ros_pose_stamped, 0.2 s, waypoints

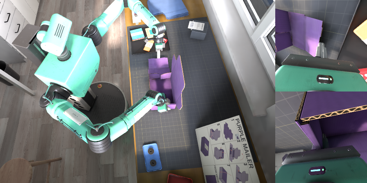R 683 -3 29, 43 17 -88, -36 93 0, 9. L 507 360 27, 15 -39 -91, -33 85 -42, 0. Base. Camera 700 -398 1101, -21 37 -90, 94 33 -8
right_pose: {position: {x: 0.6827, y: -0.0030, z: 0.0291}, orientation: {x: -0.179, y: 0.954, z: 0.046, w: 0.236}}
right_gripper: {position: 0.0091}
left_pose: {position: {x: 0.5066, y: 0.3603, z: 0.0269}, orientation: {x: -0.180, y: 0.960, z: -0.210, w: 0.037}}
left_gripper: {position: 0.0000}
base: {forward: 0.0000, left: 0.0000, turn_left: 0.000}

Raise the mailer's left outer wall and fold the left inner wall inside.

right_pose: {position: {x: 0.6811, y: -0.0001, z: 0.0283}, orientation: {x: -0.178, y: 0.955, z: 0.048, w: 0.234}}
right_gripper: {position: 0.0001}
left_pose: {position: {x: 0.5128, y: 0.3446, z: 0.0609}, orientation: {x: -0.176, y: 0.942, z: -0.281, w: 0.050}}
left_gripper: {position: 0.0100}
base: {forward: -0.0001, left: 0.0000, turn_left: 0.000}
